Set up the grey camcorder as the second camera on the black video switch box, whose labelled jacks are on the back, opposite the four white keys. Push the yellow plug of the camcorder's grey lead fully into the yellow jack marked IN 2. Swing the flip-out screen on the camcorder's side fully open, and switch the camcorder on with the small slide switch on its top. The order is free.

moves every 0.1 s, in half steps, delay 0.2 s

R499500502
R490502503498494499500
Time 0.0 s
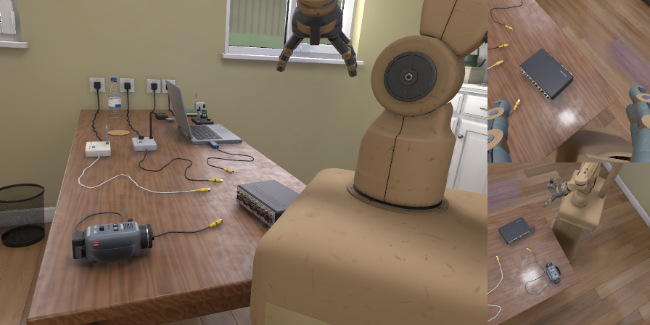C517 R533503419520573565597495476106t500437622i510562623m490562623e562446352

R476506503493486496500
R461510502488478495500
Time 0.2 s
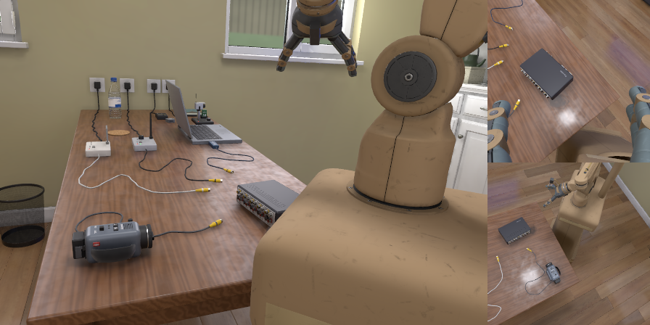C517 R532503419520573565597494478106t500437622i510562623m490562623e562446352

R453514503484470494500
R449514502483466492500
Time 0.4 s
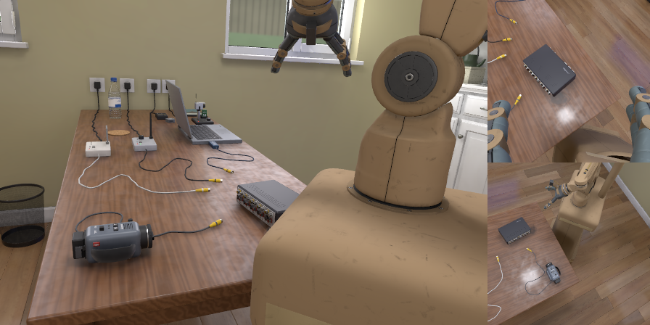C517 R528504419516576563599491486106t500437622i510562623m490562623e560446354

R445514503486466494500
R444514501486464496500
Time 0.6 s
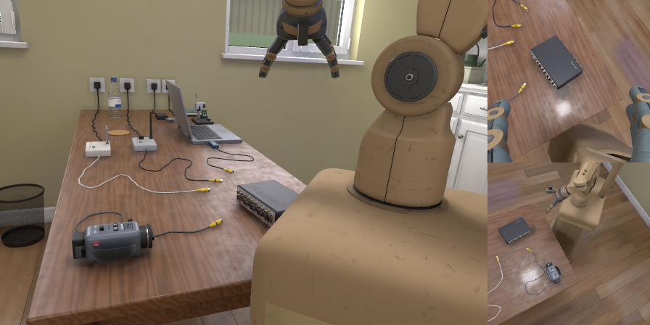C517 R522506419511579560599487499106t500437622i510562623m490562623e557445356

R444512499486464496500
R442512500489464497500
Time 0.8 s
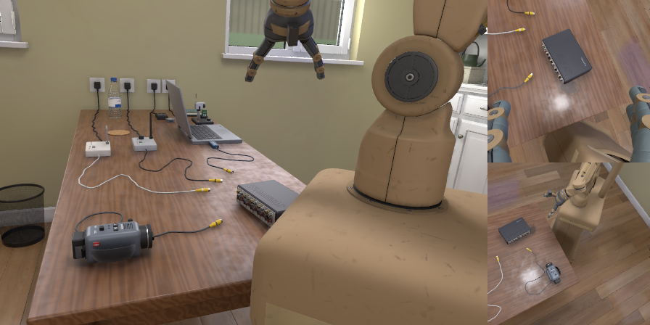C517 R516507419505582557598485513106t500437622i510562623m490562623e555445358

R440512500491462496500
R440512500491462498500
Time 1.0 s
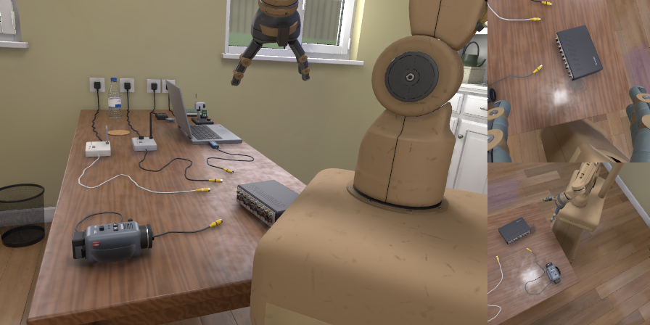C517 R510509418499584553595484526106t500437622i510562623m490562623e552445360

R440510500492462500500
R440510500494462500500
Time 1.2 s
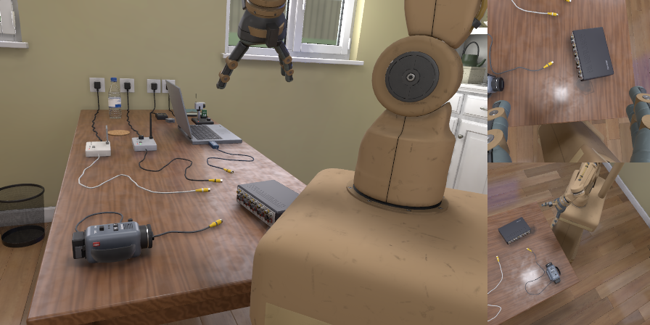C517 R503510418493586550590484540106t500437622i510562623m490562623e549445362

R437510499496462501500
R437508499497462503500
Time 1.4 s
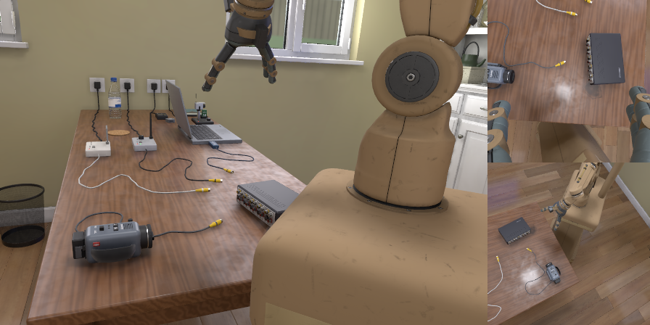C517 R496511418487588546583484553106t500437622i510562623m490562623e546445364

R437508499499462502500
R435508499501462504500
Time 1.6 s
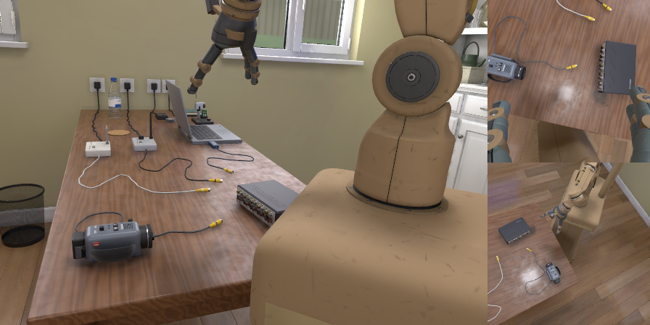C517 R489512417480588543575485565106t500437622i510562623m490562623e543445366

R435506499501462504500
R435506499504462505500
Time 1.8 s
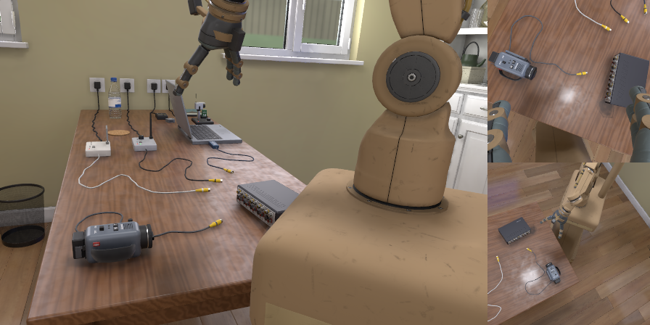C517 R482513417474588540565485575106t500437622i510562623m490562623e539446368

R436508501506462507500
R436506501508462506500
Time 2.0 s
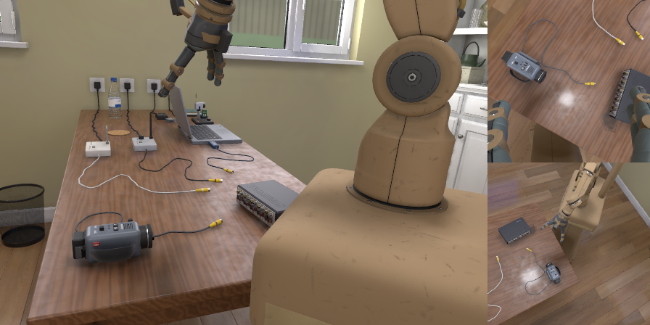C517 R474514417467587537554485583106t500437622i510562623m490562623e536447370

R436506501508462508500
R434506502510464507500
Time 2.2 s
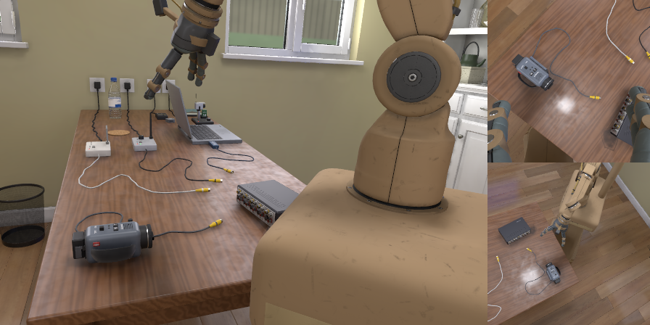C517 R467515416461585534542483589106t500437622i510562623m490562623e533449371

R437504503513466509500
R439504504515466508500
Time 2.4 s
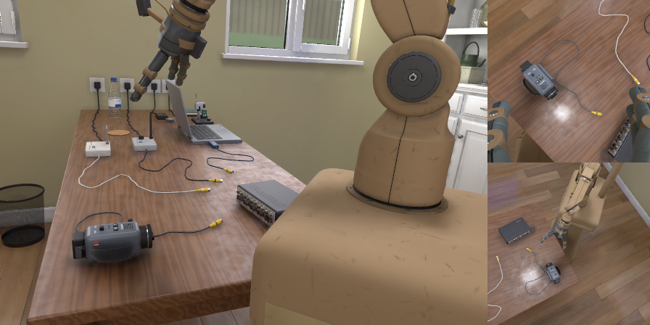C517 R460515416454583532529481594106t500437622i510562623m490562623e529450373

R440506506517468508500
R445506505515472508500
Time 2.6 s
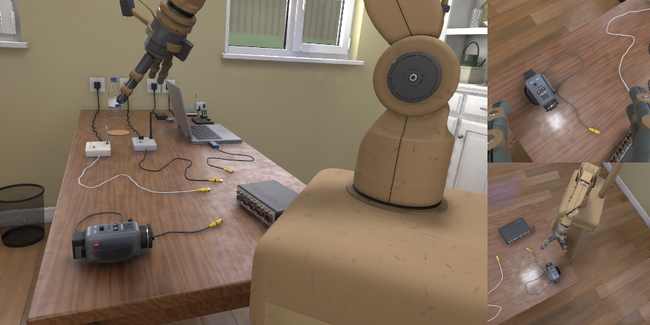C517 R453516416448580530518476595106t500437622i510562623m490562623e526452375

R455504504513476509500
R472500504510484506500
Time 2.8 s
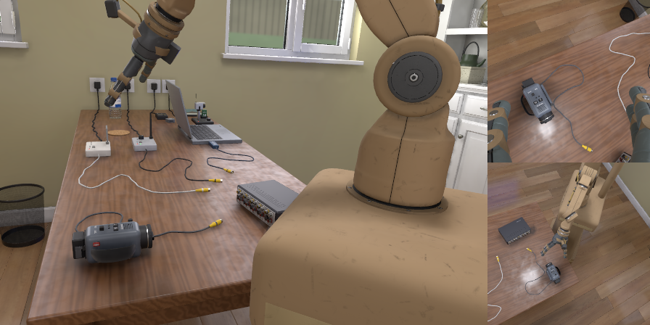C517 R446517417443577528508471595106t500437622i510562623m490562623e522455376

R490500503505494503500
hold
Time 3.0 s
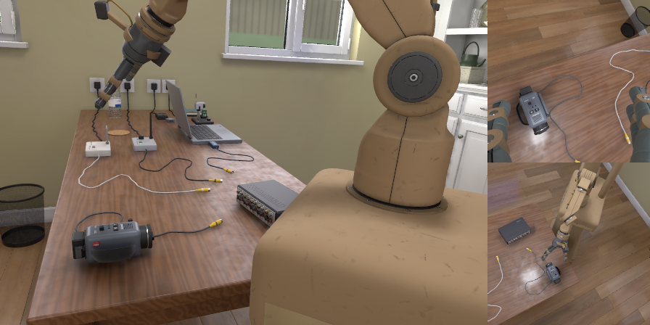C517 R443517417440575528502467594106t500437622i510562623m490562623e521456377

hold
hold
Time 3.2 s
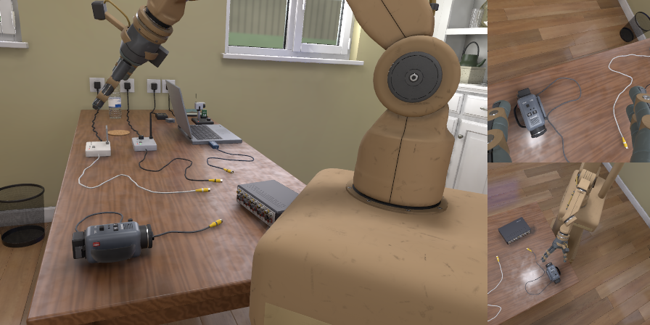C517 R443517417439574528502466594106t500437622i510562623m490562623e521456377

hold
R499500504
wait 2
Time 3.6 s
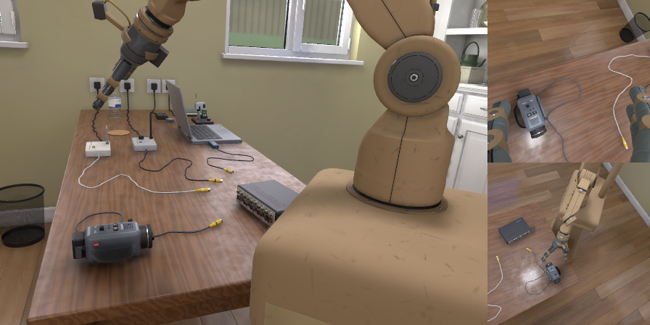C517 R443517417439574528502466594106t500437622i510562623m490562623e521456377

hold
R501504502
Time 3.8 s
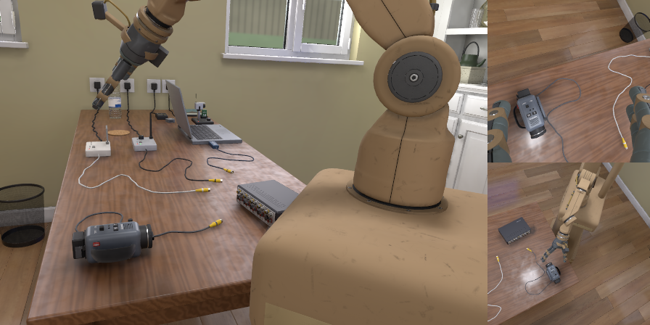C517 R443517417439574528502466594106t500437622i510562623m490562623e521456377

R501510502e500510500
R501520502e502522499
R501530502e502534499
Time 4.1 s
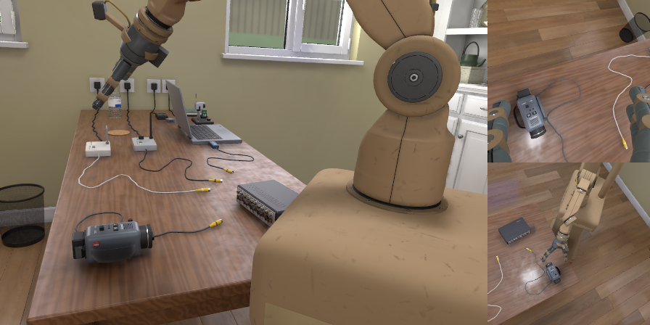C517 R443517417439574528502466594106t500437622i510562623m490562623e521457377

R501540504e500540500
R501548504e499542502
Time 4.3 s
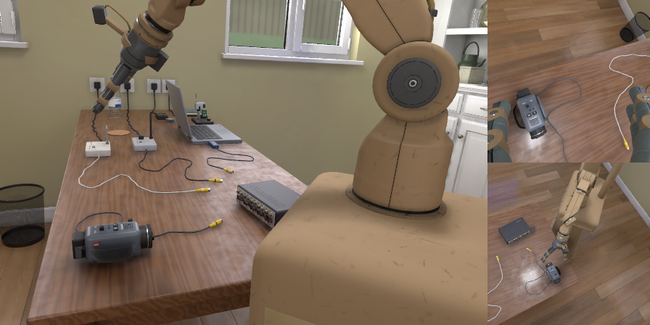C517 R443520417439574528502466594106t500437622i510562623m490562623e521460377

R501550502e499542502
R501548502e498542501
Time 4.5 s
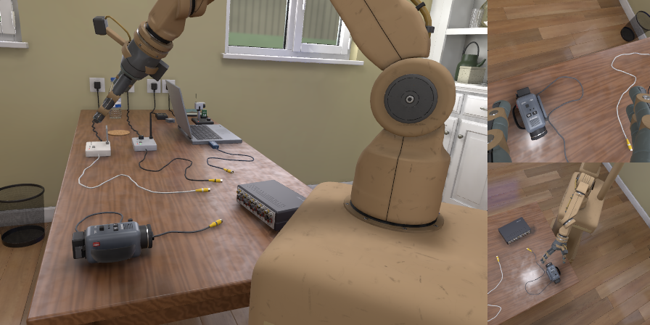C517 R443525417439574528502466594106t500437622i510562623m490562623e521465378

R501544502e500542500
R501540502e500542500
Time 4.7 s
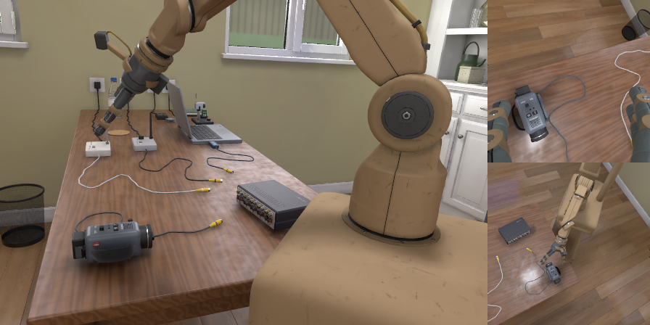C517 R443531417439574528502466594106t500437622i510562623m490562623e520470378

R501540502e500542500
R501542502e500542500
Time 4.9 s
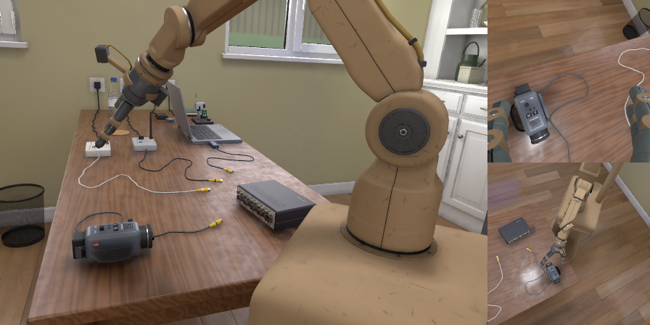C517 R443535417439574528502466594106t500437622i510562623m490562623e520475378

R501544502e500542500
R501544502e500542500
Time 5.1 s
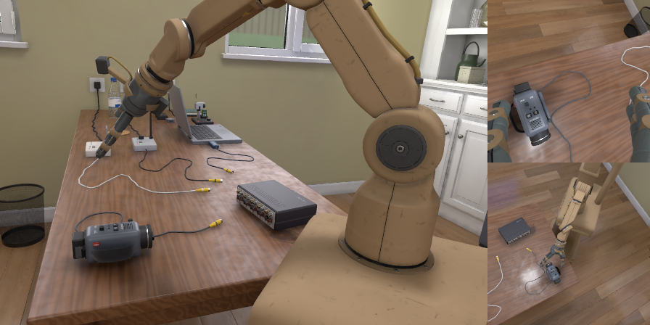C517 R443540417439574528502466594106t500437622i510562623m490562623e520479378

R501538502e502540499
R501538502e502540499
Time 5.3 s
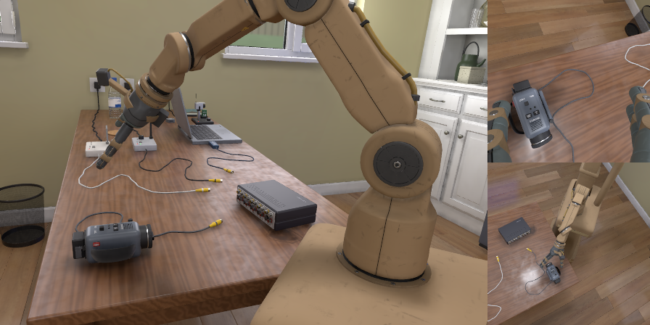C517 R443545417439574528502466594106t500437622i510562623m490562623e520484378

R501542502e500542500
R501542502e500542500
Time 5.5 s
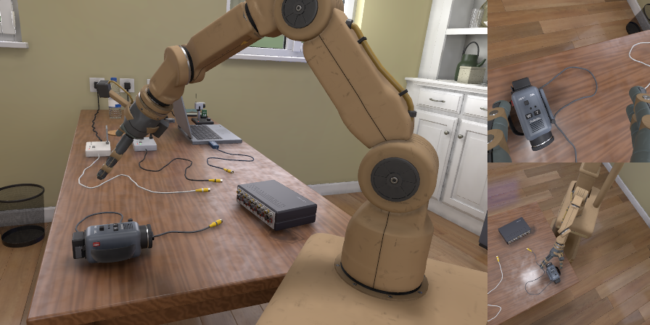C517 R443549417439574528502466594106t500437622i510562623m490562623e520489378

R501542502e500540500
R501540502e500540500
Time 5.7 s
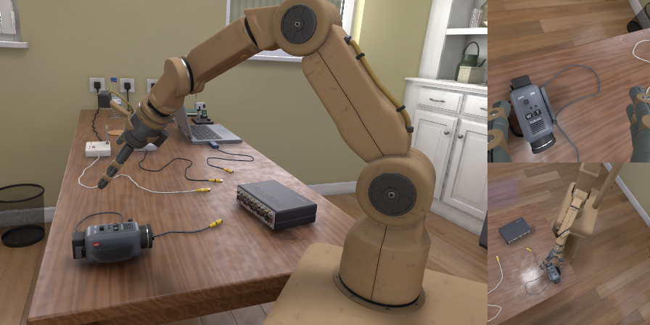C517 R443554417439574528502466594106t500437622i510562623m490562623e520493378

R501540502e500540500
R501540502e500540500
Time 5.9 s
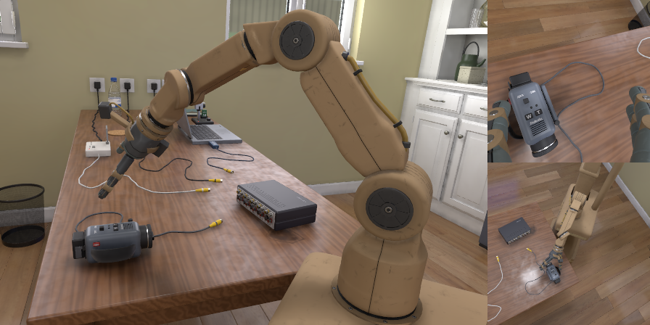C517 R443559417439574528502466594106t500437622i510562623m490562623e520498378

R501538502e500540500
R501530502e504538499
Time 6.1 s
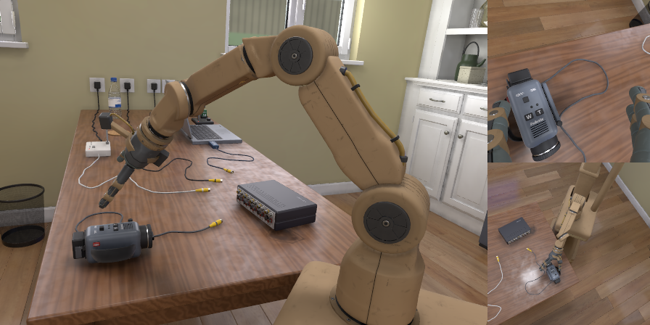C517 R443563417439574528502466594106t500437622i510562623m490562623e520502378

R501520502e504530499
R501510502
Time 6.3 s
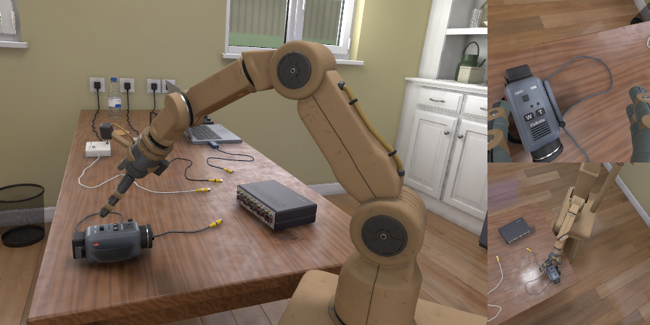C517 R443567417439574528502467594106t500437622i510562623m490562623e521507377

hold
hold
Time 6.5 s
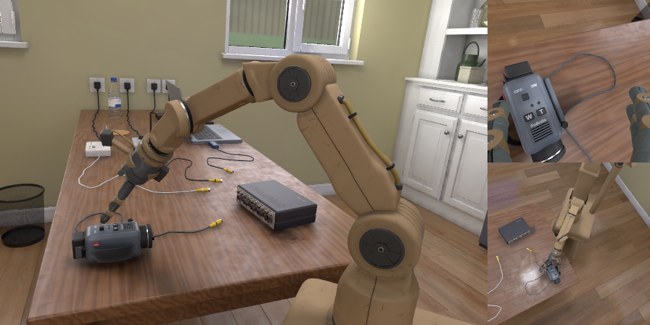C517 R443569417439574528502466594106t500437622i510562623m490562623e521508377

hold
R488500516
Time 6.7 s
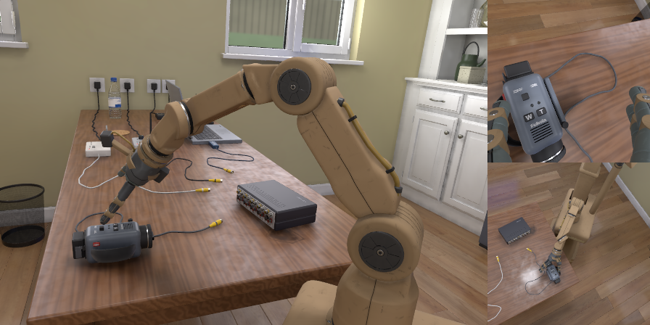C517 R443569417439574528502466594106t500437622i510562623m490562623e521508377

R478500527
R483512521
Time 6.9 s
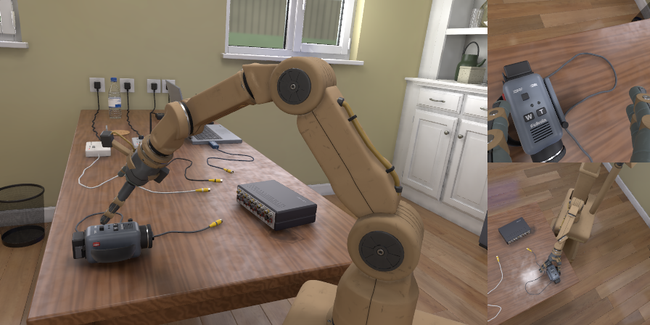C517 R442569418439574528502466594106t500437622i510562623m490562623e520509378

R493522510
R499522504
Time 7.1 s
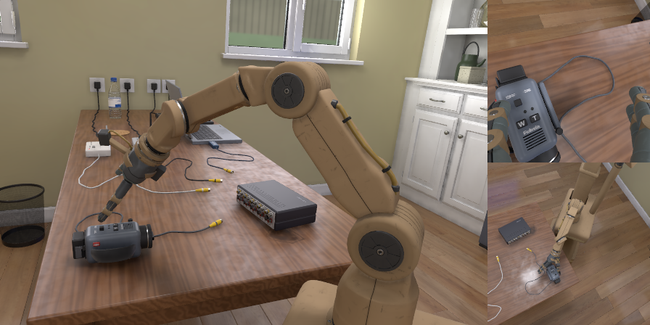C517 R440569421439575528502467594106t500437622i510562623m490562623e518511380

R501518502
R501516502
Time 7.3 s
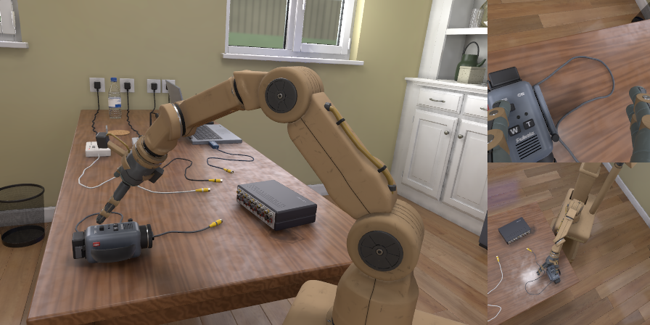C517 R439572421439574528502467594106t500437622i510562623m490562623e517512380

R501514502
R501510502
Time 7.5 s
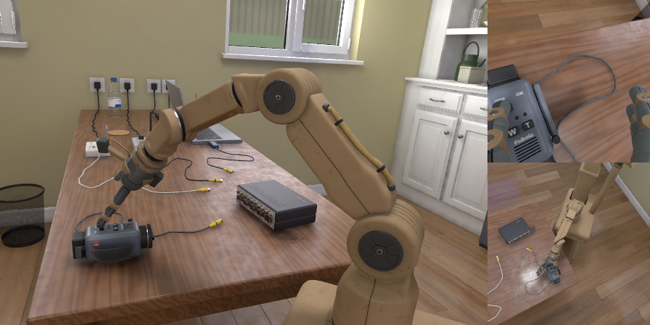C517 R439574421439574528502466594106t500437622i510562623m490562623e517513381

hold
R498508507
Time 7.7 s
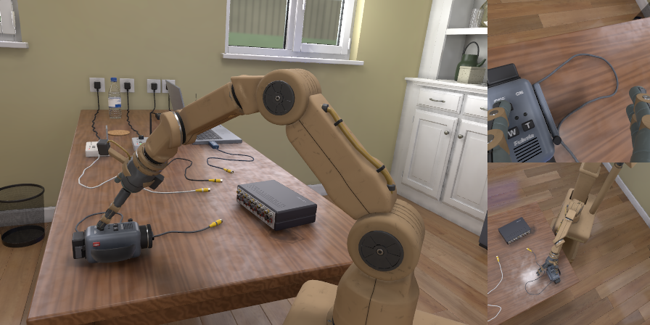C517 R439574421439574527503467594106t500437622i510562623m490562623e517513381

R496508509
R495508512t500499500
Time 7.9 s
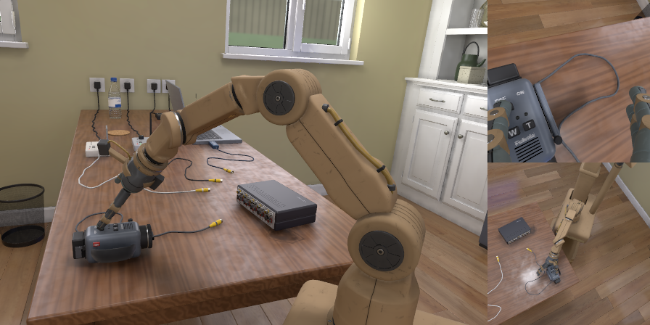C517 R439574421439574527503468595106t500437622i510562623m490562623e517513381

R496508514
R496508514
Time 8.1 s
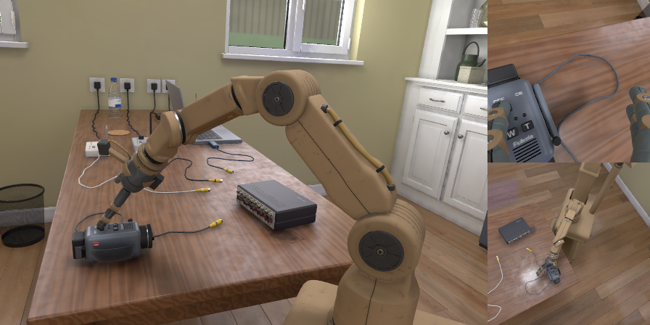C517 R439574422439574527502468595106t500436622i510562623m490562623e516513382

R497508511t500503501
Rt500504502
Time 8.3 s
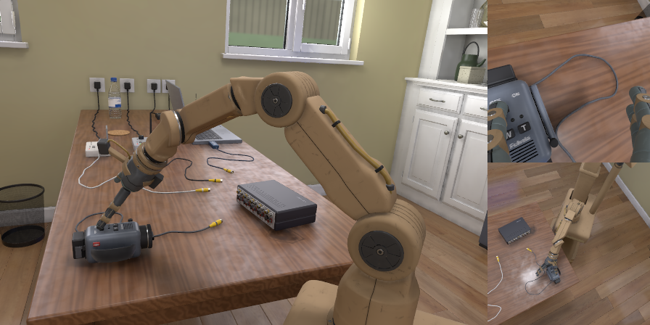C517 R439574423439575527502468595106t500433621i510562623m490562623e516514382

R497508505t500504502
Rt500504501
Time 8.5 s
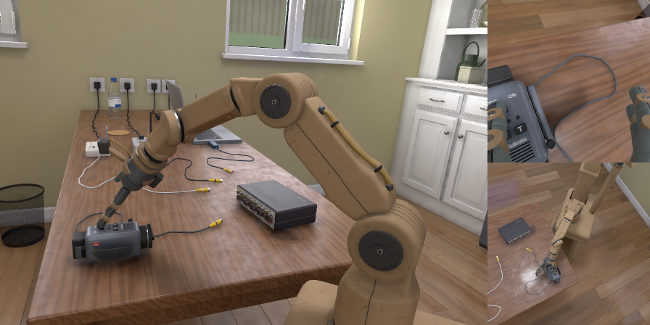C517 R439574424439575527502468595106t500434621i510562623m490562623e516514382

hold
R497506505
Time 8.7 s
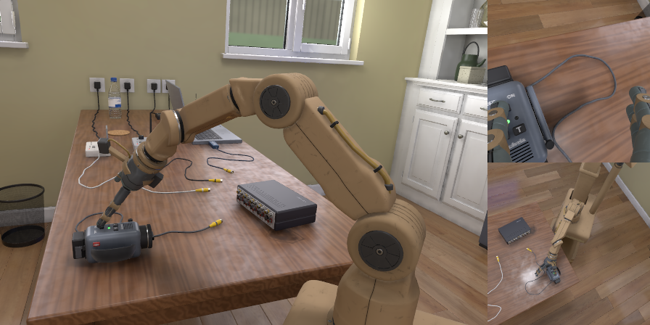C517 R438574424439575527502468595106t500436622i510562623m490562623e516514382

R493490512t500502501
R487478522
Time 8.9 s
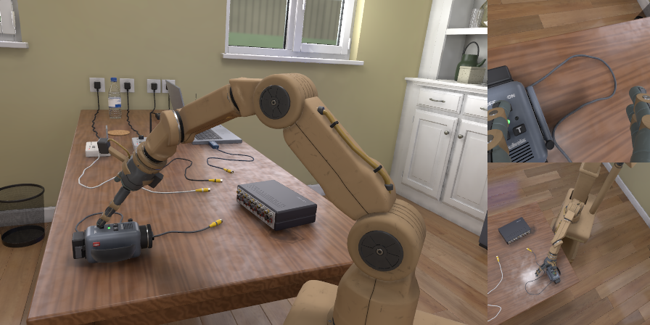C517 R438574424439575527502468595106t500436622i510562623m490562623e516514382

R482484532
R477498537t500499500
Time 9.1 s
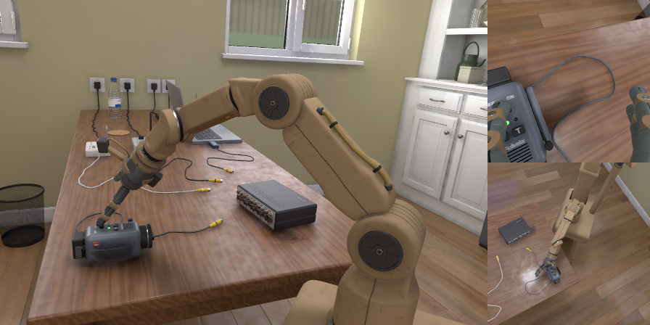C517 R437572425439575527502467595106t500437622i510562623m490562623e515515383

R483512528
R494522514
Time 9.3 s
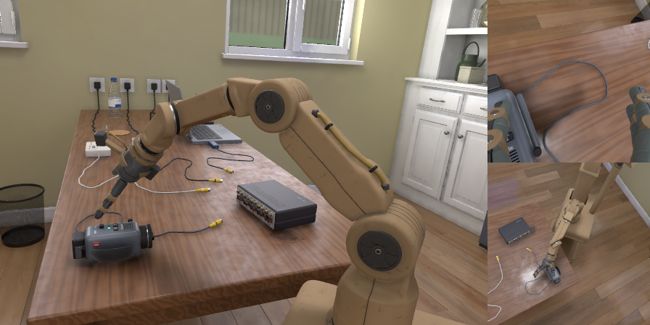C517 R435571429439575527502467594106t500438623i510562623m490562623e513519386

R499522504
R501516502
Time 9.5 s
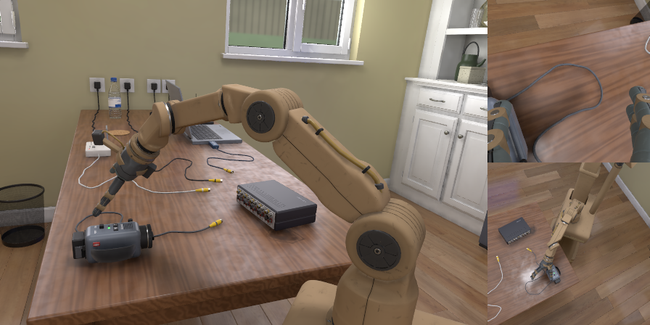C517 R434573431439575528502467594106t500437623i510562623m490562623e512521387

R501514502
R501512502
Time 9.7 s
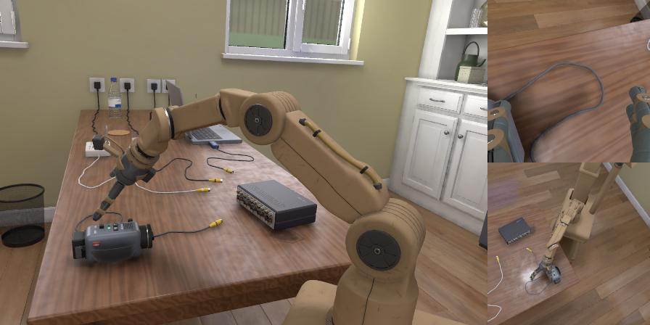C517 R434575431439574528502467594106t500437622i510562623m490562623e511522387

R501506502
R499504504
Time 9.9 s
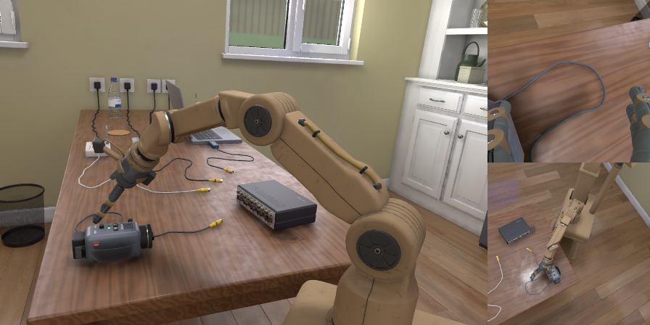C517 R434577431439574528502466594106t500437622i510562623m490562623e511522387

R497504511
R497504518
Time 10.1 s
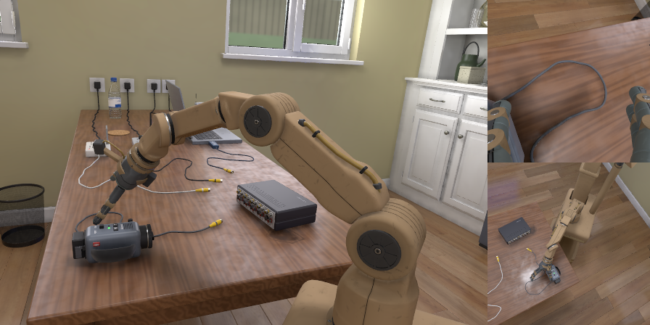C517 R434577431439574528502467594106t500437622i510562623m490562623e511522387

R498504521
R500504523
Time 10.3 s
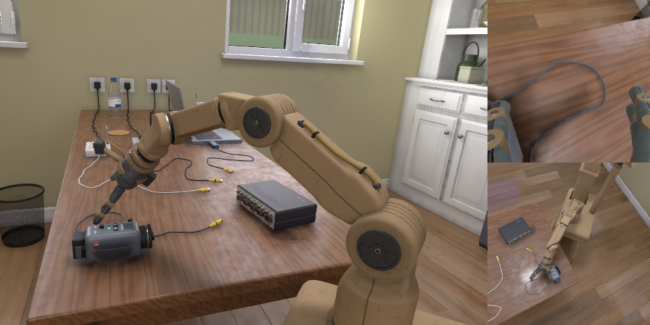C517 R433577433439574527502467594106t500436622i510562623m490562623e511524388

R501502525
R500502521
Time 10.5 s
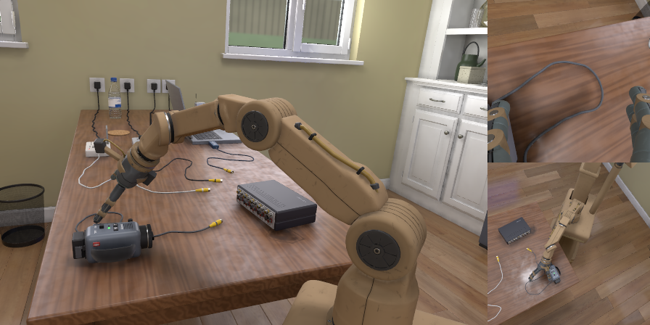C517 R433577435439574527502467594106t500436622i510562623m490562623e510525390

R501502512
Rt500501500
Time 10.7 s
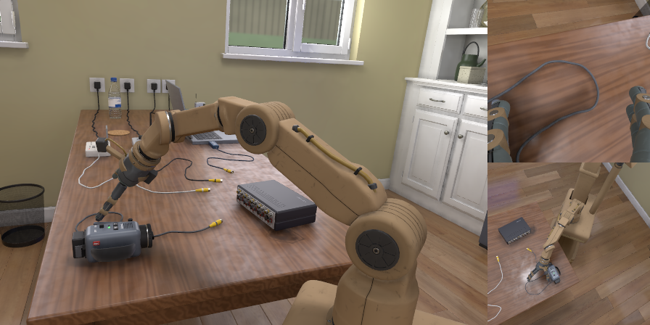C517 R433577437439575527502467595106t500436622i510562623m490562623e510527391

R501502504
hold
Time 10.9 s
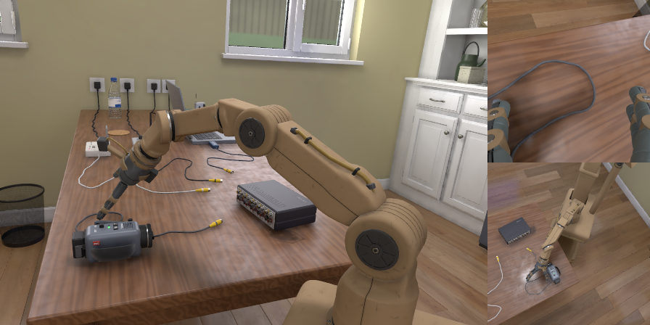C517 R433577438439575527502467594106t500436622i510562623m490562623e510527391

hold
R500492492
